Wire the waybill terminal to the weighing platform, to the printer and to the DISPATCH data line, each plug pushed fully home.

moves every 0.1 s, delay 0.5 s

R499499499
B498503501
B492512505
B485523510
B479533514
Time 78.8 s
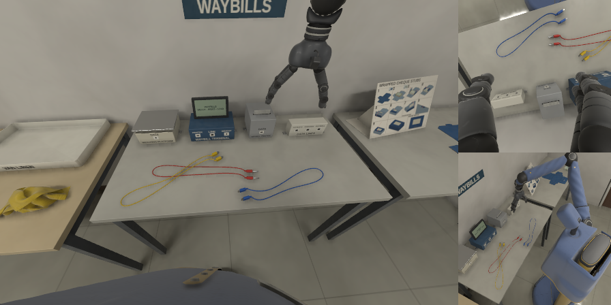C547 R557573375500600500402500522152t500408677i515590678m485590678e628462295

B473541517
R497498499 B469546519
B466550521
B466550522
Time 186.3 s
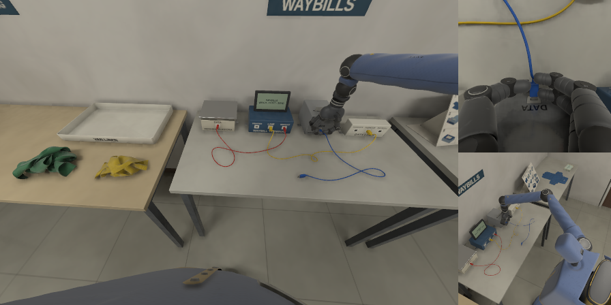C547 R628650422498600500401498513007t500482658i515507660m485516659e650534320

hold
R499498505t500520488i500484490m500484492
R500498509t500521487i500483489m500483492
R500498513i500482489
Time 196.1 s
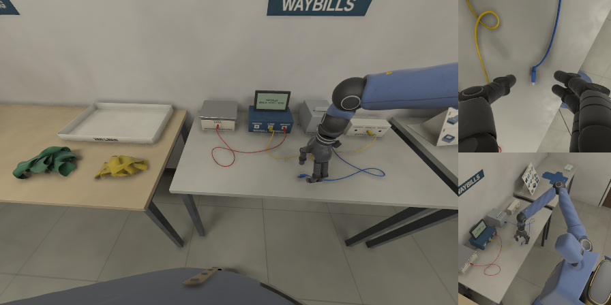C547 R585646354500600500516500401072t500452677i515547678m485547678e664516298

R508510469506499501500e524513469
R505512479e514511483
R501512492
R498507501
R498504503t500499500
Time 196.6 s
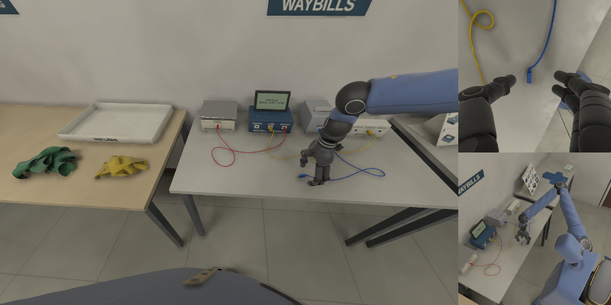C547 R586648349500600502517502401072t500452677i515546678m485547678e668517294

R498504504499499500500
R498504505t500497501
R498504505t500497501
R498503505497500499500
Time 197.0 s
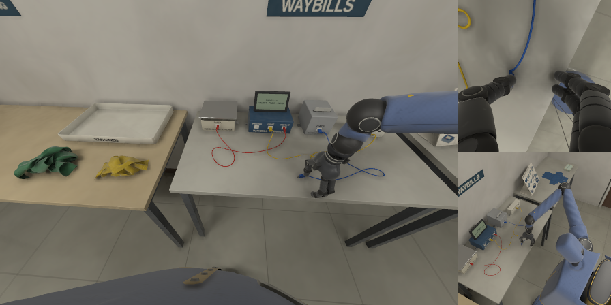C547 R588653342499600509518509402071t500453676i515546678m485547678e674522287

R498503504496500499500
R497503503496500499500t500501501
R497500504496500499500t500501500
R497499503496501499500t500501500
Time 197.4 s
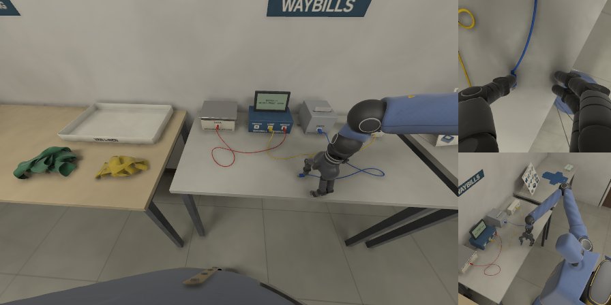C547 R588653344498599510518511402072t500453676i515546678m485547678e674523287

R496500495497507499500
R496500487497514499500
R496501482498517500500t500501500e501502498
R495501482499516500500t500503500
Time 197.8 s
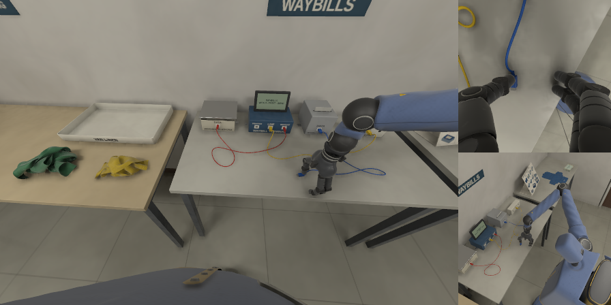C547 R588654345499600506518506402073t500451677i515546678m485547678e671522291

R497499489502510500500t500505500
R498497498504504500500
R498491507t500505500
R497485514499500500500t500501500
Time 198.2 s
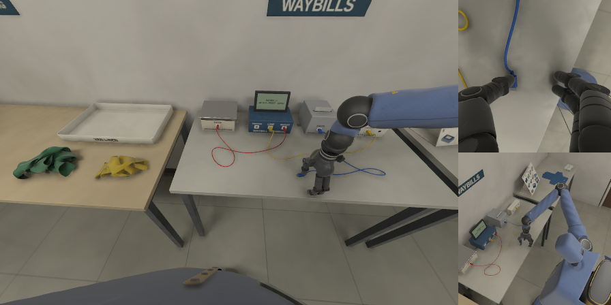C547 R587654343500600503504503400075t500449677i515546678m485547678e670522292

R496486522496500500500t500499500
R495492526494500500500
R497497517e490496513
R499498505498500500500
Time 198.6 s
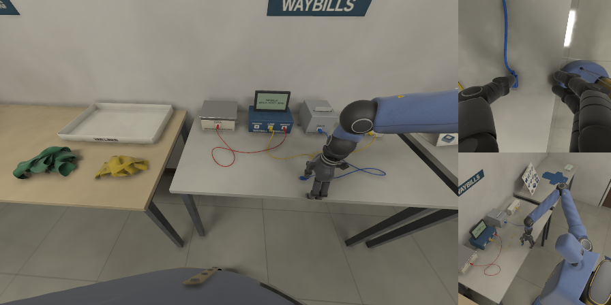C547 R586653340500600507492507401072t500453677i515546678m485547678e671522291

hold
hold
R500502500501499500500t500504494i500496494m500496494
R501504501501498500500t500508489i500488482m500488482
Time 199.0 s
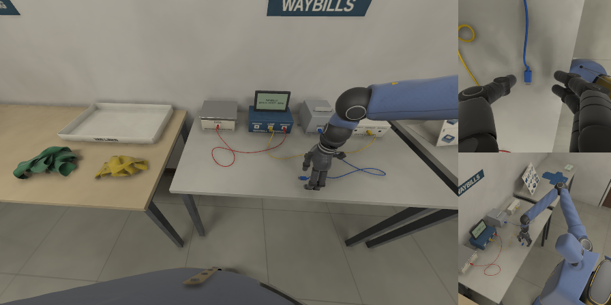C547 R584649350500600501492501400072t500453677i515546678m485547678e666518297

R502505500500498501500t500511484i500489484m500488484
R502505500t500510488i500490490m500490490
R502505501500499501500t500507493i500490497m500490497
R501504501501498501500m500494499
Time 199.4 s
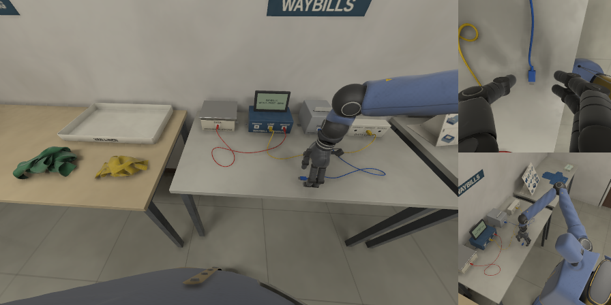C547 R585649350500600500492500400071t500453676i515546678m485546678e666519297

R501504501501498501500t500503499m500495499
R502505501500498500500t500505500
R501509500500499500500t500500501i500497499m500496499
R500513499t500504498i500494498m500493498
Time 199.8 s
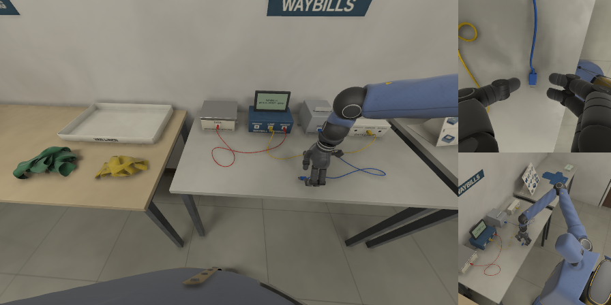C547 R586652350499600500495500400043t500466660i515532661m485531661e667521296

R499513499t500501500i500499500m500499500
R499510499t500507498i500496499m500497499
R499505499t500501501i500503501m500503501
R499502499t500500501
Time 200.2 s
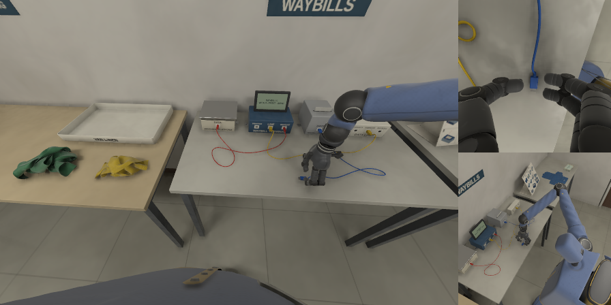C547 R587655351498600500498500400032t500471658i515525660m485525660e668523296

hold
Ri500504502
Ri500504502m500502501
Rt500498501i500504502
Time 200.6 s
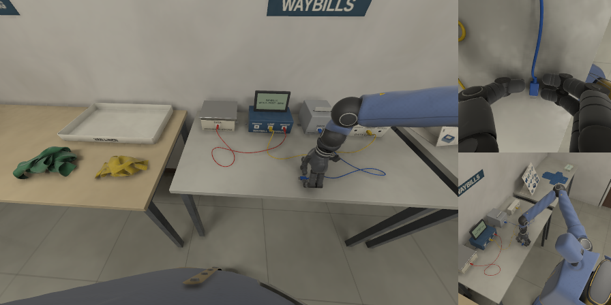C547 R587661351497600500497500400024t500475657i515521659m485521659e668526297

Rt500503501i500498502m500497501
Rt500505501i500497501m500496501
Ri500496501
R499500499t500504500i500496500m500495500
Rt500503500i500496500m500495500
Ri500496500m500495500
Rt500499500i500496501m500499500
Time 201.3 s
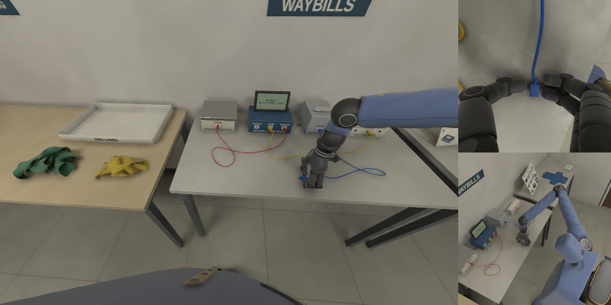C547 R587661351498600500497500400024t500476658i515522660m485523660e668526297

Rt500498500i500496501m500501500
Ri500496500
Ri500495500
hold
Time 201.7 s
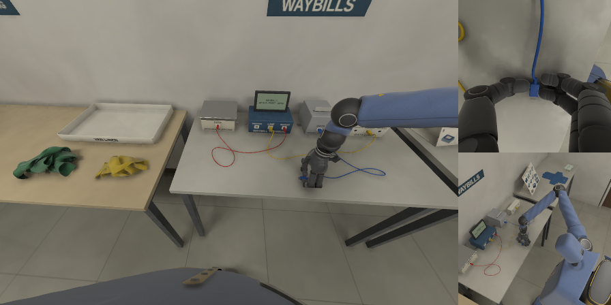C547 R587660351497600500497500400014t500481658i515517659m485517660e668526297

Ri500496500
Rt500501500i500501500
Rt500507497i500497498m500495498
Rt500513493i500492495m500490495
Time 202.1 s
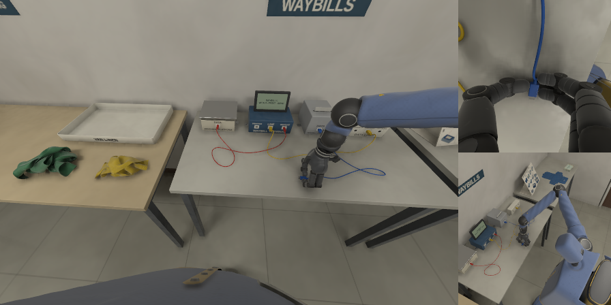C547 R587661351497600500497500400013t500480658i515513659m485517660e668527297

Rt500517491i500487493m500486493
Rt500516491m500486493
Rt500516491i500487493
hold
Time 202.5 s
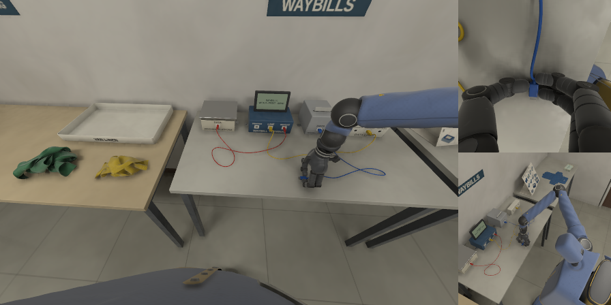C547 R587661351497600500497500400012t500480658i515510659m485518660e668527297

hold
Rt500517491
hold
hold
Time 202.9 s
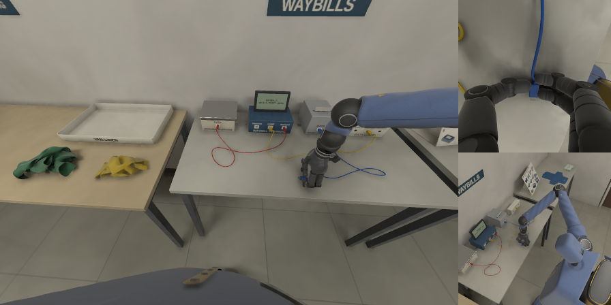C547 R587661351497600500497500400007t500483657i515509658m485516659e668527297

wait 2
R498499499
R498497499
R499490499e500494497
R498480501t500517490i500486493m500485493e500488495
R494468506e497483497
R489461513500501500500e492479502
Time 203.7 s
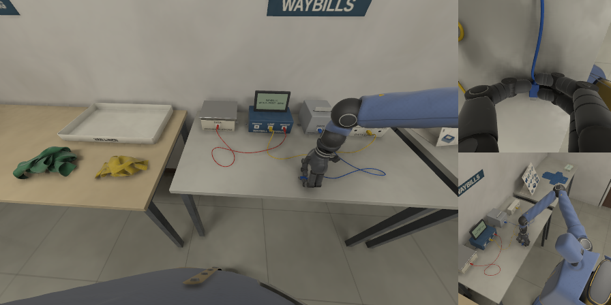C547 R587661351497600500497500400007t500483658i515509659m485516659e668527297

R481463524500508500500
R473472534499517500500
R468484541499525500500
R467494543499530499500e468502538
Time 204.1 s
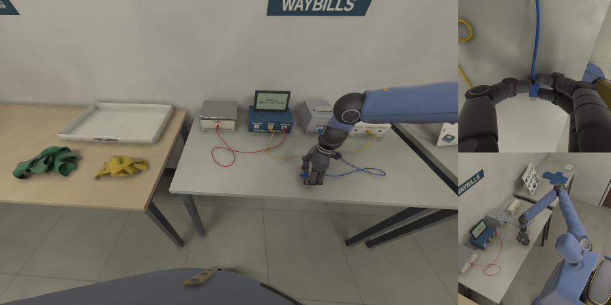C547 R586652352497600500497500400007t500483658i515509660m485516660e667521296

R466498543500532500500e467505537
R465498543500533500500e468509535
R466498543500534500500e468511533
R466499543501533500500e466512532
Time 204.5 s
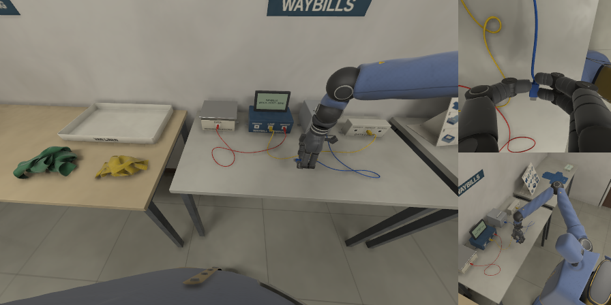C547 R576641366497600500474499403007t500483658i515509660m485516660e657515306

R467499542501533500500e468514529
R466500542501533501500e465516529
R466503543501533501500e463519529
R467507542501531500500e462521528
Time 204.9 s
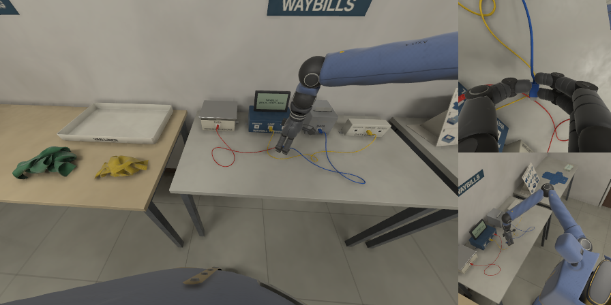C547 R561640386497600499430498428007t500483658i515509660m485516660e642517322

R472515539501527500500e464523525
R478521535501520501500e469526521
R489517529501512500500e478520514
R498508522e484511509
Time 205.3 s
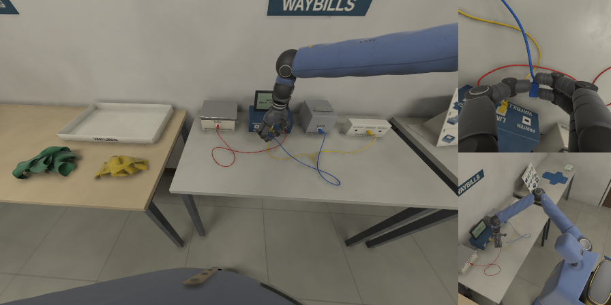C547 R549640403497600500406497465007t500483658i515509660m485516660e630521332

R500502511e492504504
hold
hold
R500499499501500500500
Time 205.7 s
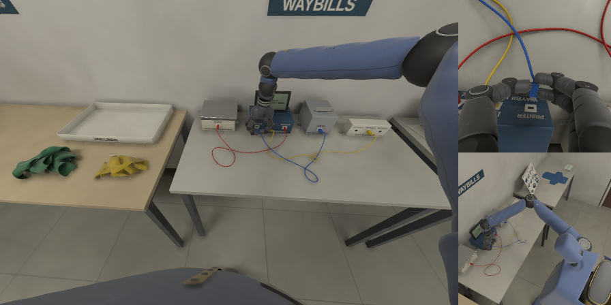C547 R538648421497600501400497503007t500483658i515509660m485516660e611532344

R500499500
R501499502499501501500
R502499504497501501500
R502499503
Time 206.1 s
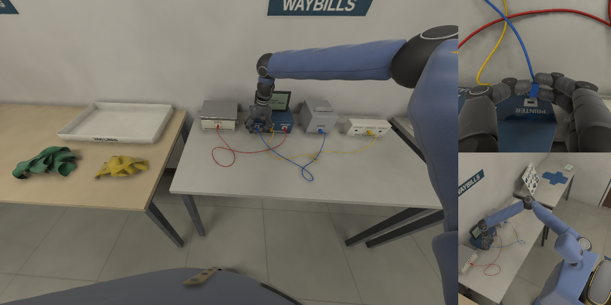C547 R538649424497600502400497503007t500483658i515509660m485516660e609532345

R499498501499500500500
hold
R499498499
hold
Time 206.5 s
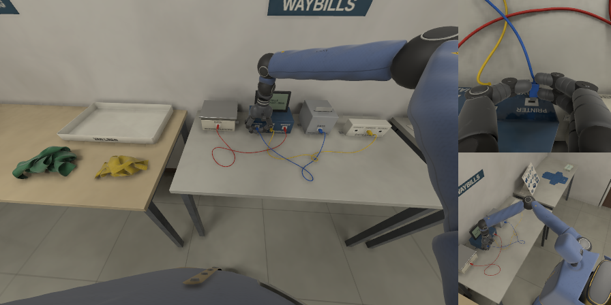C547 R539649425496600500400496504007t500483658i515509660m485516660e609533346

hold
R498500501498501499500e489499504
R498501502497501498500e481497507
R497501503e483496506
R499502503e489498504
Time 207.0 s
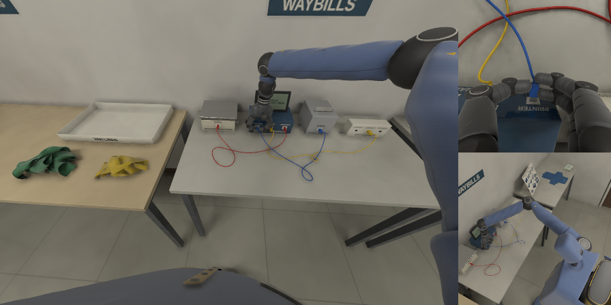C547 R539649425496600499400496504007t500483658i515509660m485516660e609533346

R500501502e494500502
R500499502
R500499503
R500499505
